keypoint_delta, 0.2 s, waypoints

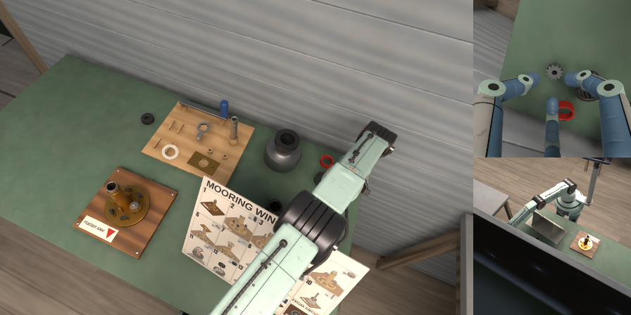R 393 811 408, 6 100 4, -89 4 44, 36, tips 0 -26 147, 23 13 146, -22 13 147. Base. Camera 867, 3 86 51, 100 -4 0

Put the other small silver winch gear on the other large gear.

R499517500497501502505501499t500500500i500500500m500500500 B500500500
